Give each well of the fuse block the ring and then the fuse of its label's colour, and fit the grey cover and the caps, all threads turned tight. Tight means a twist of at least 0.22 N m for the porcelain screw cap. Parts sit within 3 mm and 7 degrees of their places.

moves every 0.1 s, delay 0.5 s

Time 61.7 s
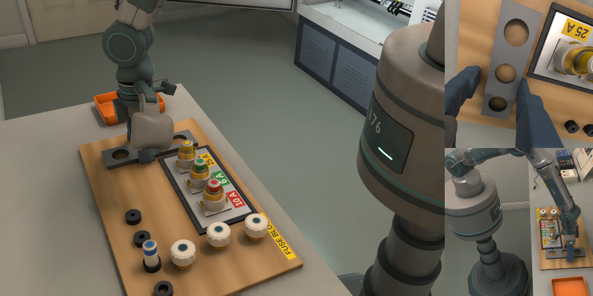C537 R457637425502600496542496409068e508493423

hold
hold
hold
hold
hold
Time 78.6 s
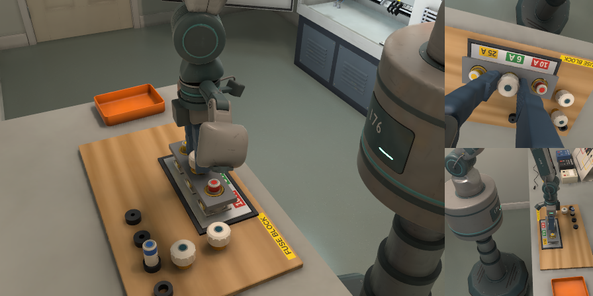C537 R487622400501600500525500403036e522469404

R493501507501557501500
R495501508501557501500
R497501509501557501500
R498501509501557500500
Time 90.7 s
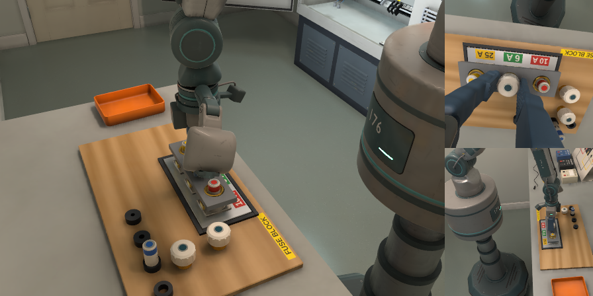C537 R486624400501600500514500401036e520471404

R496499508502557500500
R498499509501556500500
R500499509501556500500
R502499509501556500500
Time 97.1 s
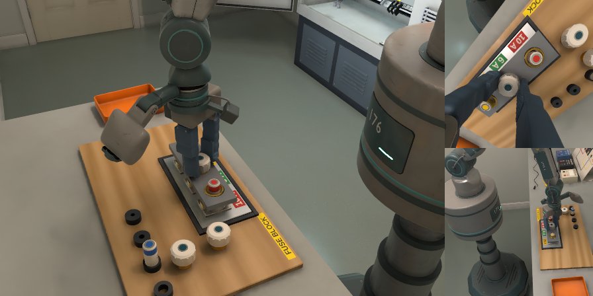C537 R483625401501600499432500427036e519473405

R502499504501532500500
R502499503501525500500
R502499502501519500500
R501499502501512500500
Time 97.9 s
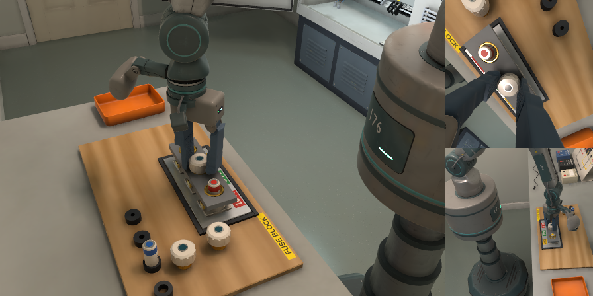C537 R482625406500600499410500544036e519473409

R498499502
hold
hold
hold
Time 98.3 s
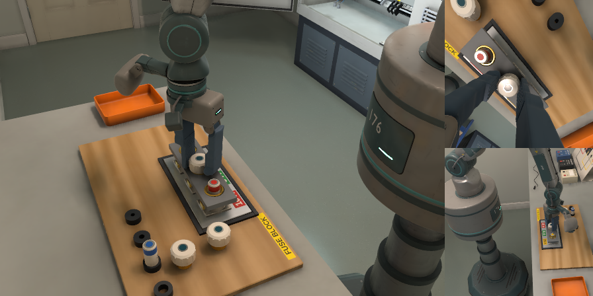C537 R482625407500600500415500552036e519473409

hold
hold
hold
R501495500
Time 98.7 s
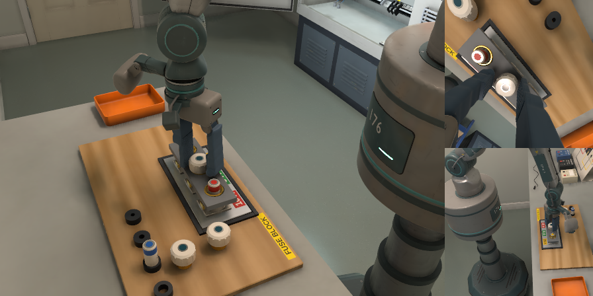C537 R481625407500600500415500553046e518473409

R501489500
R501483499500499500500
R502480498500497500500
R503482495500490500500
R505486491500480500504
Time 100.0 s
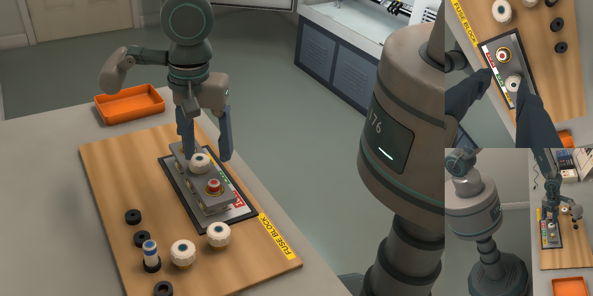C537 R484616401500600500401500513050e524466406

R512498476499447500500
R512498476499447500500
R512499476499447500500
R512499476500447499500
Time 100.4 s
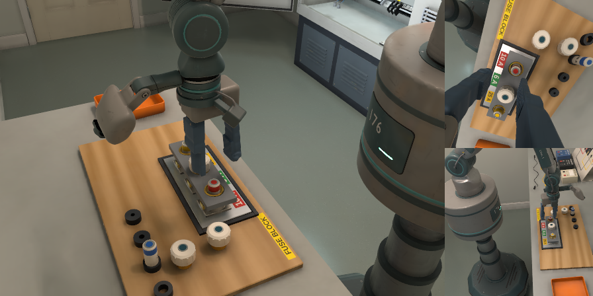C537 R488616391500600500419500442050e526465399

R512500476500448499500
R511500477500449499500
R510504480499455500500
R508508484499464500500
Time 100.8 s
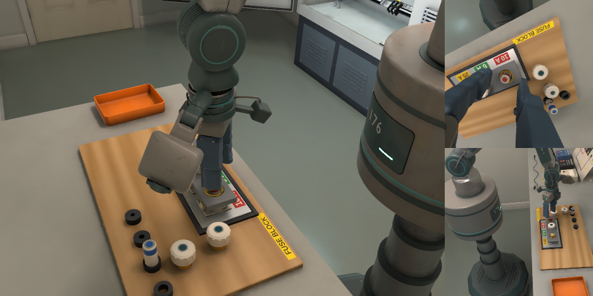C537 R492616381500600500482500402050e529464392

R506512490499476499500
R504513495500486499500
R502512498500494500500
R501511500
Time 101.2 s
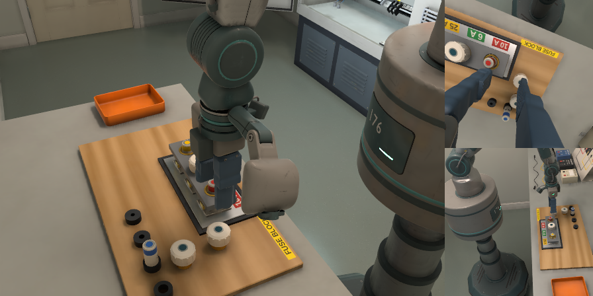C537 R497616371500600501554501416050e531464385

R501508501
R501505502
R501502501
R501501501
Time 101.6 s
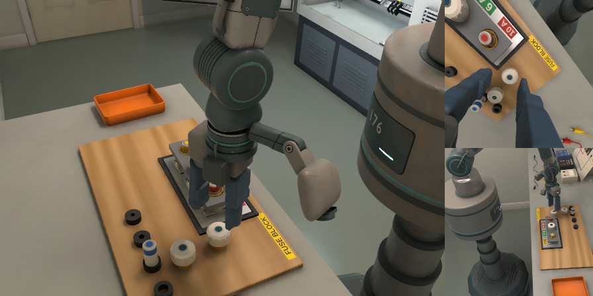C537 R499621366500600500582500443050e530468380

hold
hold
hold
hold
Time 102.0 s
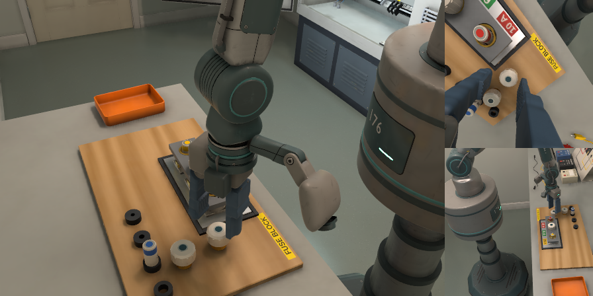C537 R499625365500600500583500444050e528471379

hold
R501499502
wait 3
R501502501
R501505501
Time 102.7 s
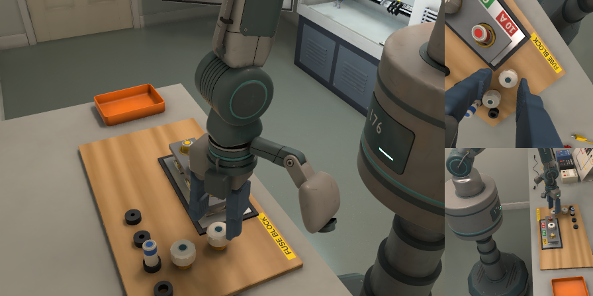C537 R499626365500600500583500444050e528472379

R500509501
R500511502
R500511502
R499508502
R499504502
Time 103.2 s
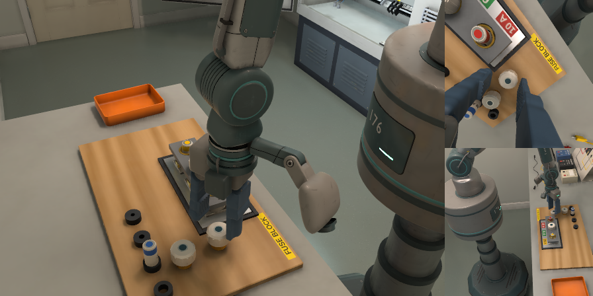C537 R499627366500600500583500444050e527473379

R499502502
R500500501
R501499501500501500500
hold
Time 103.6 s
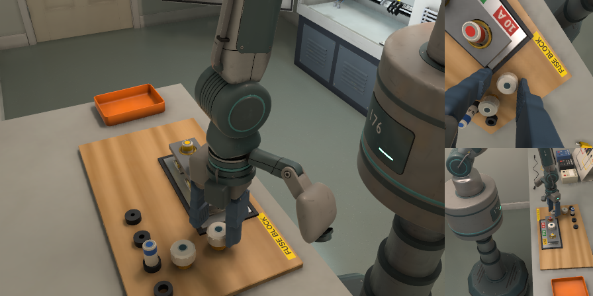C537 R499631366500600500583500444050e525476378

hold
R501499500500500500476
hold
R500499501
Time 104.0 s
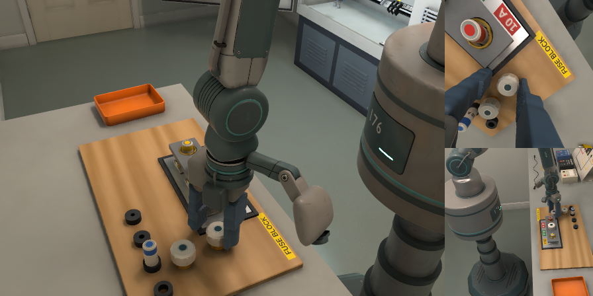C537 R498632366500600500583500444050e524477378

hold
hold
hold
R501493501
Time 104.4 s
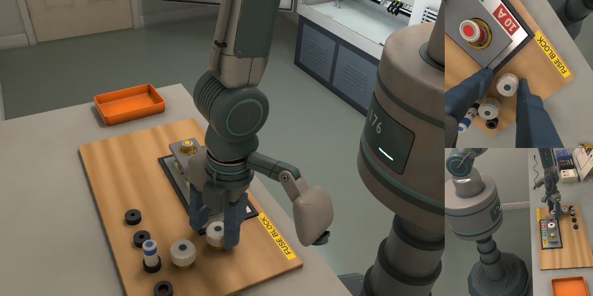C537 R499632366500600500582500443040e524477378

R501486501500499500500
R501477503500495500500
R500471507500489500500
R499467511500482500500
R498467515500476500500
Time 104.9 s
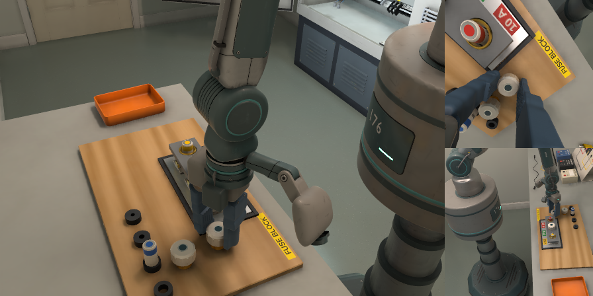C537 R498632366500600500582500443036e524477378

R498472518500471500500
R498478519500469500500
R498487519500468500500
R497494519500468500500
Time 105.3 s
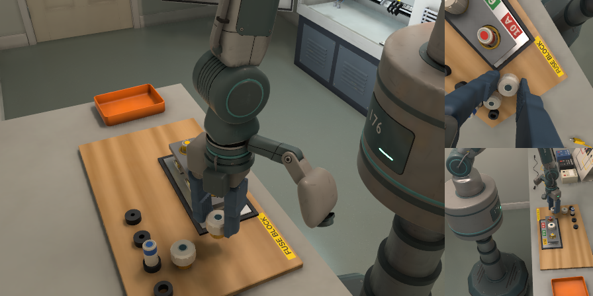C537 R498624367500600500586500450036e528470381

R498499520501467500500
R498499520501467500500
R498499519501468500500
R498499519500468500500
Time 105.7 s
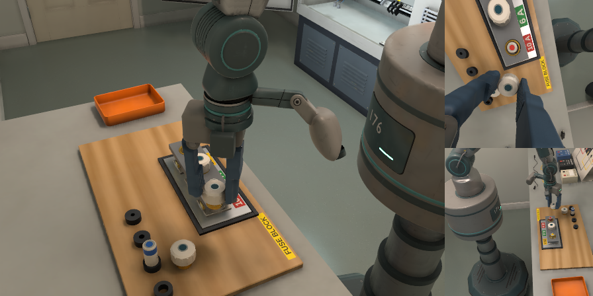C537 R497613374500600500599500487036e533462388

R498499519500468500500
R498499519500468500500
R498499517500472501500
R498499514500476501500
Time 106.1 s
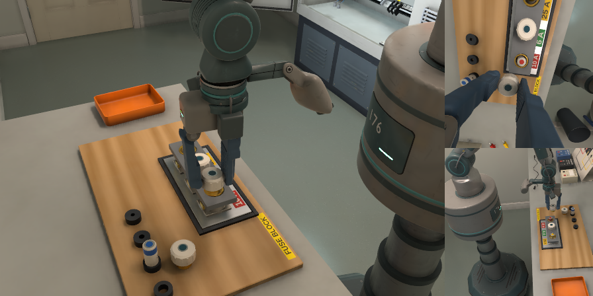C537 R496612382500600500594500533036e532460393

R499500510501483500500
R500502506501490500500
R501504503
R501504501
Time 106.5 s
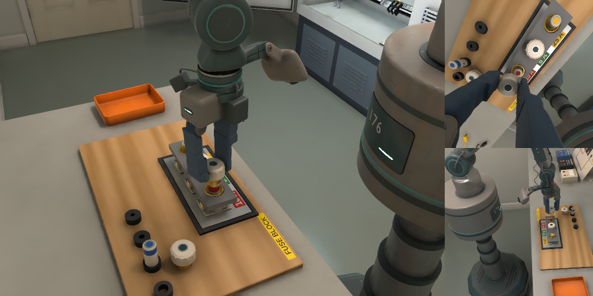C537 R495612390501600500570500572036e531460398

R501504500500500500500
R501503500
R501501500
hold
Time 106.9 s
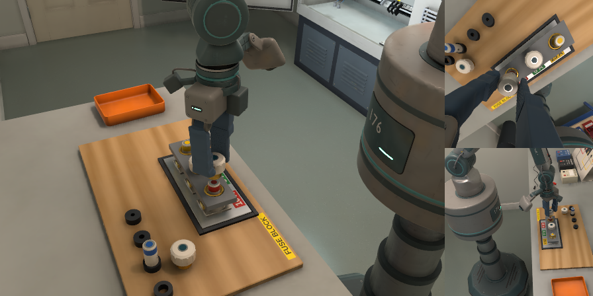C537 R494613394500600500549500587036e530461401

hold
hold
hold
R501499499
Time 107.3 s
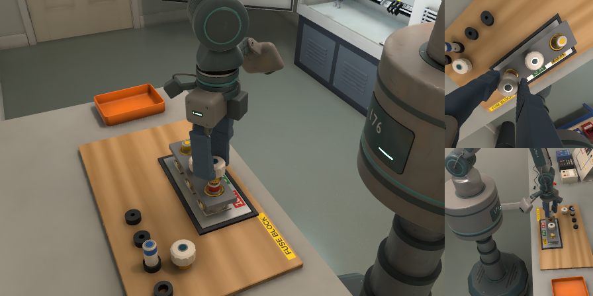C537 R494615394500600500548500588036e529462401

hold
hold
hold
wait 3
R501501501
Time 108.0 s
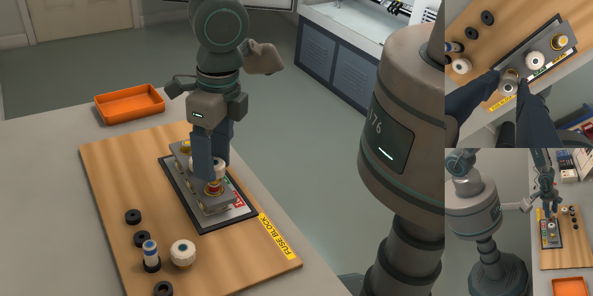C537 R494615394500600500548500588036e529462400

R500504501
R500508501
R501509500
R502510500
R501509500
R501507500
R501504501
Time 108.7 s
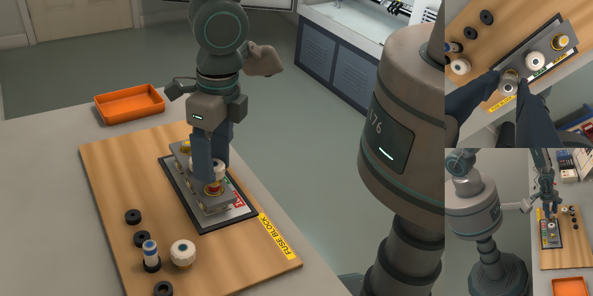C537 R494616394500600500548500588036e528463400

R501502501
hold
hold
R503501500499512501500
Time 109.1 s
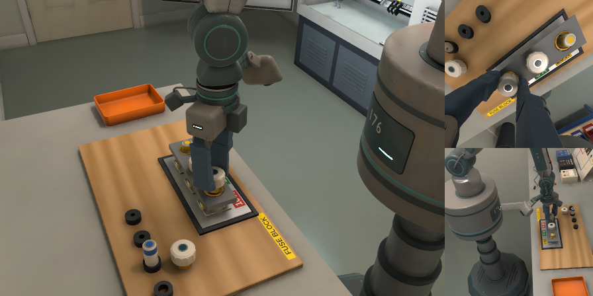C537 R494621394500600500548500588036e525467400

R505501498499527501500
R506501496500542500500
R507501494500551500500
R506501493499556500500
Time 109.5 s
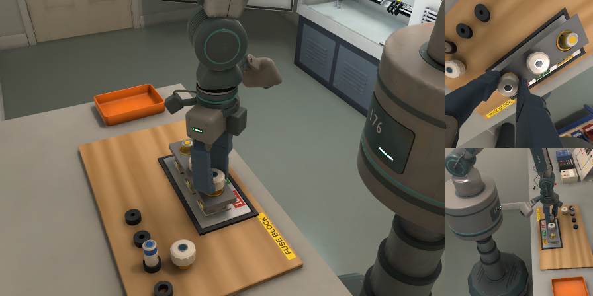C537 R494622394500600501548499588036e524467399

R505501491499557500500
R503501491499557500500
R501501491499557500500
R499501491499557501500
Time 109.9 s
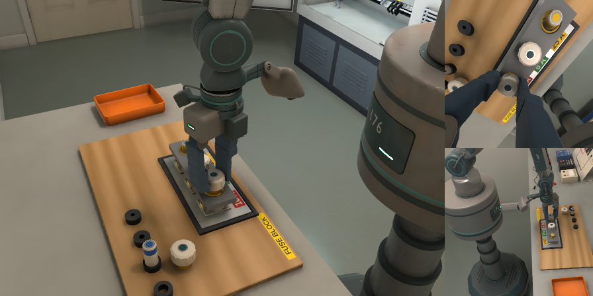C537 R496622393500600501580500560036e525467399

R497501491499557501500
R495501492499557501500
R494501494499557501500
R492501495499557502500
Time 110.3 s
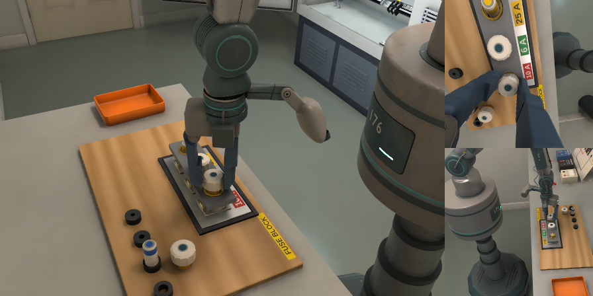C537 R497622389500600501596500473036e525467395

R491501497500557502500
R491501499500557501500
R491501501500557501500
R491501503501557501500
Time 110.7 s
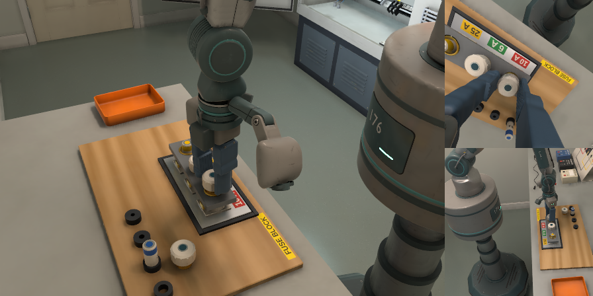C537 R495622386501600501556500417036e525468394

R492501505501557501500
R493501506501557501500
R494501508501557501500
R496501509501557501500
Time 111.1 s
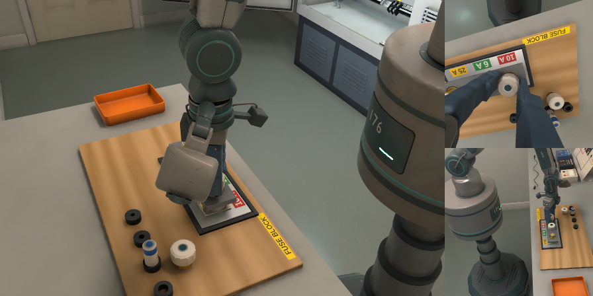C537 R492622385501600500478500402036e524469394

R497501510501557500500
R500501510501557500500
R501501510501555500500
R502500508501545500500
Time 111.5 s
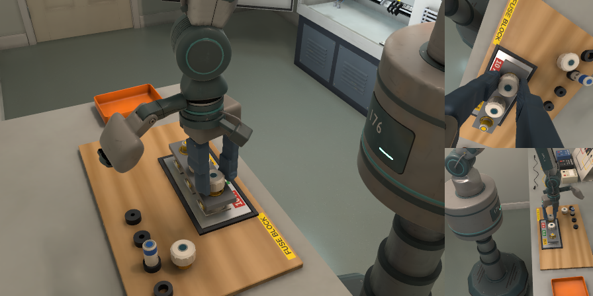C537 R488622387500600499414500449036e523470395

R502501506502533500510
R501500505501518499507
R500500504501505500500
R499500501501488500500
